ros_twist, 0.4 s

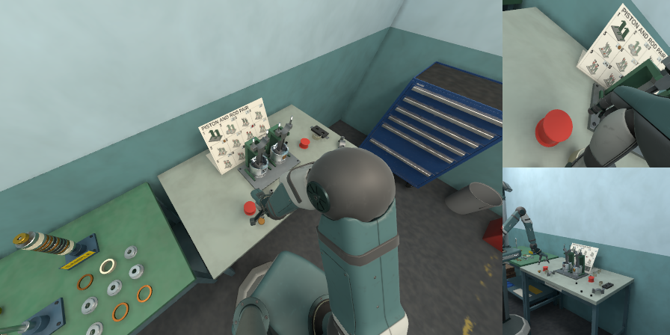R 247 395 100, 0 0 -100, 45 89 0, 71, tips 15 -12 123, 15 104 124, 6 44 75. Base. Head 40 55. Camera -5 219 842, 44 37 -82, 64 -77 0

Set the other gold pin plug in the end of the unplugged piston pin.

twist: {linear: {x: 0.000, y: 0.000, z: 0.000}, angular: {x: 0.00, y: 0.00, z: 0.00}}
gripper: {position: 0.071}
thumb: {thumb_x: 0.000, thumb_y: 0.000, thumb_z: 0.000}
index: {index_x: 0.000, index_y: 0.000, index_z: 0.000}
middle: {middle_x: 0.000, middle_y: 0.000, middle_z: 0.000}
cmd_vel: {linear: {x: -0.200, y: 0.017}, angular: {z: -0.434}}
head: {pan: 0.00, tilt: 0.00}
